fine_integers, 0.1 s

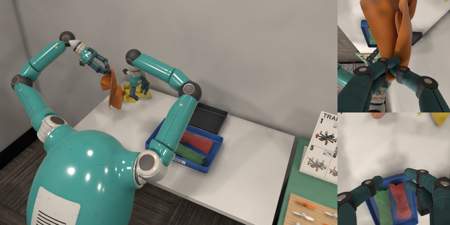R 477 24 225, 21 0 -98, 96 -17 20, 34, tips 0 -26 145, 12 25 147, -12 25 147. L 480 199 310, 17 -80 -57, 99 13 10, 0, tips 0 1 144, 12 1 145, -12 -3 147. Base. Camera -632 -590 1163, 71 29 -64, 42 -91 5
47657,2437,22523,22879,19344,2366,3436,0,-2627,14524,1151,2516,14689,-1152,2522,14691,47964,19875,30966,15405,16647,-6872,0,0,117,14398,1152,146,14544,-1151,-272,14686,0,0,0

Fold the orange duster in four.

47455,714,22661,21540,20731,2228,3388,0,-2644,14542,1152,2559,14714,-1152,2571,14711,48056,19628,31790,15343,16630,-6757,0,0,-2147,12886,1151,1879,13554,-1151,1782,13481,-4,7,0
